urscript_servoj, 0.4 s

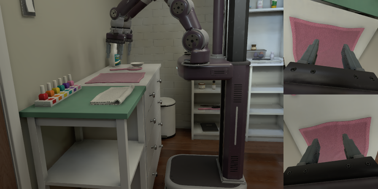R joints 1 24 2 100 0 46 -93, 497 -195 936, 13 0 -99, -99 -4 -13, 58. L joints -18 24 5 96 -4 48 -68, 488 63 941, 14 0 -99, 99 4 14, 59. Torso joints 597. Base. Camera 107 1421 1086, 17 -95 -25, -99 -16 -4
servoj([0.0109, 0.4269, 0.0321, 1.7483, -0.0026, 0.7981, -1.6182]) # right
rq_move(96) # right
servoj([-0.3095, 0.4160, 0.0839, 1.6745, -0.0644, 0.8296, -1.1838]) # left
rq_move(96) # left
set_torso([0.597])
set_base([0.000, 0.000, 0.0000])

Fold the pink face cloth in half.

servoj([-0.0058, 0.5025, 0.0540, 1.7094, -0.0099, 0.7800, -1.6011]) # right
servoj([-0.3001, 0.4883, 0.1053, 1.6406, -0.0438, 0.8064, -1.2002]) # left
set_base([0.000, 0.000, 0.0002])
